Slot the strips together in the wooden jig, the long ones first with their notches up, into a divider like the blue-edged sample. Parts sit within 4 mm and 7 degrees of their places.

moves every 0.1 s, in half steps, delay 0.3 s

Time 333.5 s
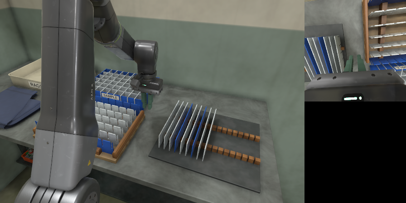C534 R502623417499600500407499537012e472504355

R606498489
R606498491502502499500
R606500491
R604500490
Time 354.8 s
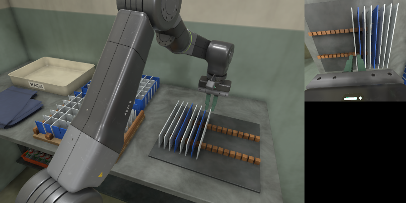C534 R558623415500600501408499539012e499517361

hold
R499510498
R499526498
R499548498497500500500
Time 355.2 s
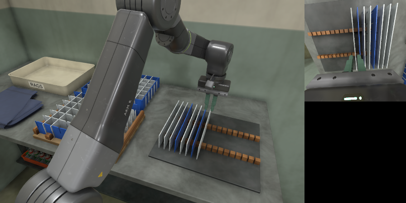C534 R558623415500600501408499539012e499516361

R499568498
R499572498
R498562497
R498546497
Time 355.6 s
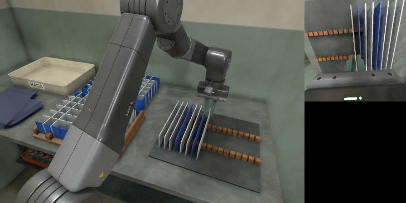C534 R558633415500600500408500539012e502521365

R497534500
R497522500
hold
hold
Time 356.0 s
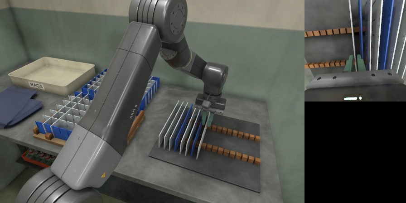C534 R558645415500600500408500539012e505526369

R499496498502500499488
R499498498
hold
hold
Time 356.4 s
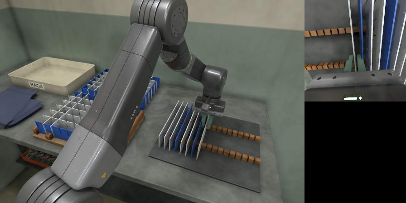C534 R558646415500600500408500539012e505526369

hold
hold
hold
hold
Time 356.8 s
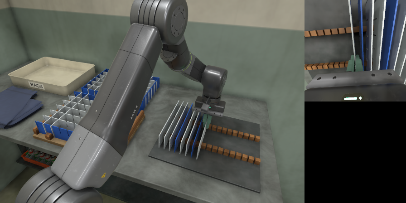C534 R558646415500600500408500539002e505526369

R499482498
R499462498
R497436500
R494418499
R482410503
R464418505
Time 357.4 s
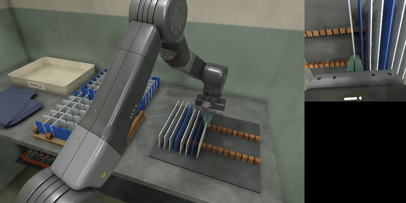C534 R558640415500600500408500539002e503523366

R433446510
R406476515
R393494517
R390498517
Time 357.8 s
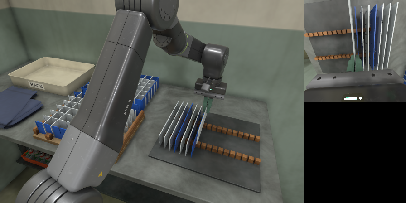C534 R553622416500600501408500539002e494514360

R391498518498498501500
R393498517
R393500517
R393498517
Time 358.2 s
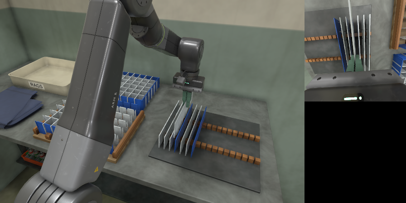C534 R529621420500600500408500539002e482508359

R393500517501498502500
R393500517
R393498517500498500500
R393498517
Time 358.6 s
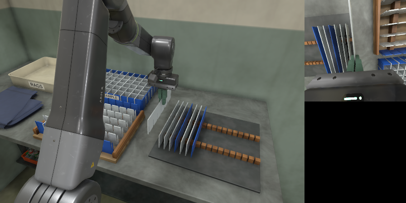C534 R506621424500600499408501538002e470506359

R395498516
R395498516501498502500
R395498516
R395500516
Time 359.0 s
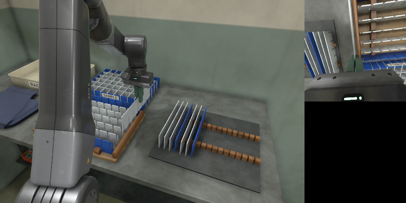C534 R482621428501600499407501537002e459505359

R395500516
R393498517498498501500
R395500516
R396502517501498502500
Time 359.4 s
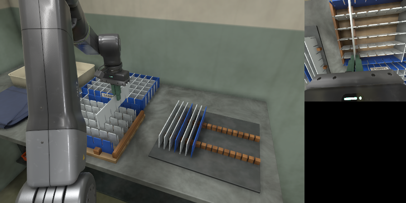C534 R458621432501600500407501536002e449506360

R399506515
R406510515
R428510511
R455506506
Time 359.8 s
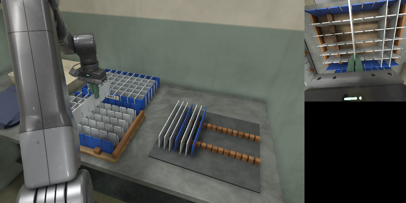C534 R435622437501600499406501535002e438509362

R480500500
hold
R502498499
hold
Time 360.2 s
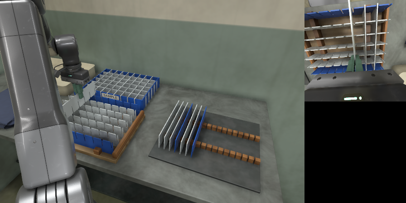C534 R421624439500600499406500535002e432512364

hold
hold
R503498498
R505498496
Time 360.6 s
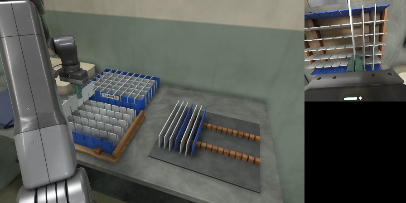C534 R420624439500600499406500535002e432512364

hold
hold
hold
R502506496
R501518494503500500500
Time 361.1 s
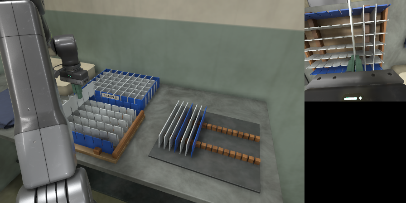C534 R421624439500600499406500535002e433512364

R500532497
R500542497
R502544499
R502542496
R502540496
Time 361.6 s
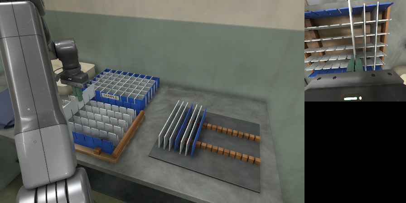C534 R421629439500600500406500535002e431514367

R502536496
R500534497
R501532494
R500522493
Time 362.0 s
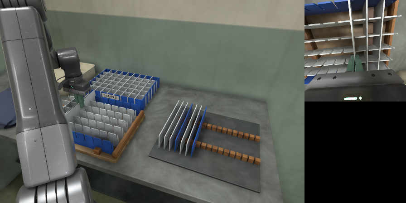C534 R421638439500600500406500535003e430517371

R502516496
R502510499
hold
hold
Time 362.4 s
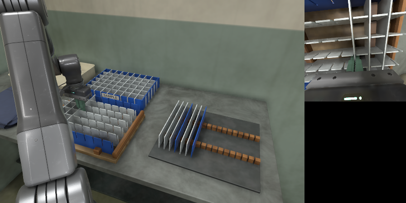C534 R421644439500600501406500535003e429520373

R502498499500500500500
hold
hold
hold
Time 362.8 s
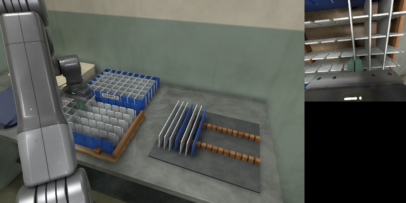C534 R421644439500600501406500535002e429520373

R502500499500500500510
hold
hold
R500498497
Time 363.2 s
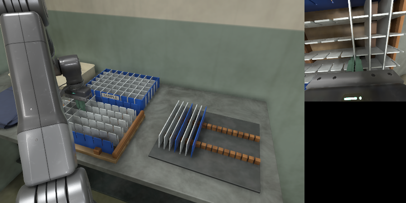C534 R421644439500600501406500535002e429520373

hold
R502488496
R503476498
R505448496
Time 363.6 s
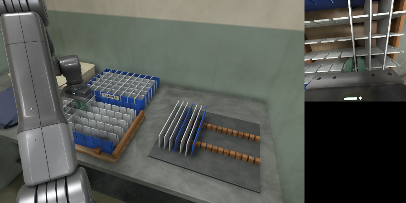C534 R421644439500600501406500535012e429520373

R508418497
R532412493
R563426488
R587454483
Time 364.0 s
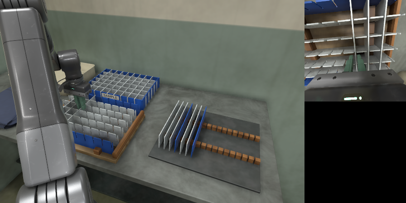C534 R422633439500600501406500535012e432514367

R600480481498502501500
R607496480
R607500480
R607500480
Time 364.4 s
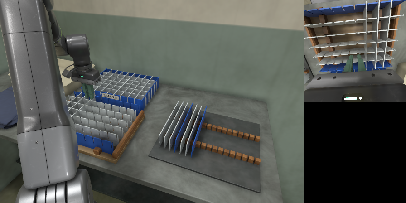C534 R439622436500600501407499535012e442507361

R607498480500502497500
R607498480
R607500480
R607500480
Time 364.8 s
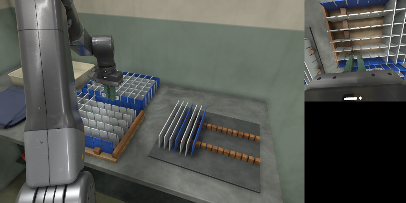C534 R463622432500600500407500536012e452505360

R606498479500502500500
R606498479
R606500481
R606500481499502498500
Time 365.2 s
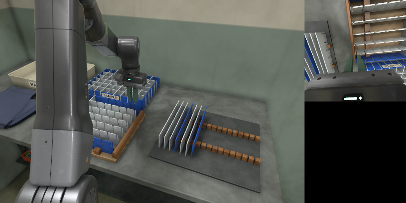C534 R487622428500600501407499537012e463505359

R606498481
R606498481
R606500481
R606500481
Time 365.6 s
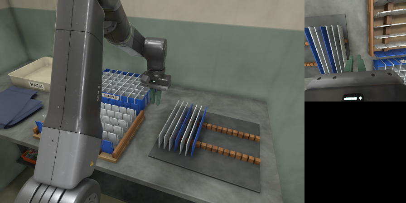C534 R511623424500600500408500538012e474507360

R605498480500502500500
R603498481
R600500481
R581500485
